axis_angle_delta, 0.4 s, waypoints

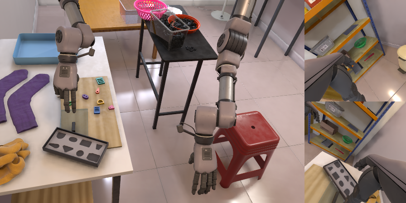R 363 -462 215, -2 0 -100, 100 -2 -2, 96, tips 15 -9 124, 26 102 125, 5 103 125, -11 40 67, -27 38 60. L 622 -23 104, 0 0 -100, -100 0 0, 96, tips 15 12 123, 26 -105 124, 5 -106 125, -16 -106 122, -40 -102 103. Base. Camera 1082 -308 916, -71 14 -69, 8 99 12

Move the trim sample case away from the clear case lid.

right position: 5.9 -0.5 -4.9; rotation: 0.20 0.72 -0.67 12.2; gripper: 6.4; thumb: 0.0 1.8 0.1; index: -0.2 -1.7 0.0; middle: 0.0 -1.8 0.0; ring: 0.0 0.0 0.0; little: 0.0 0.0 0.0
left position: 0.0 0.1 0.0
base: 0.0 0.0 0.0
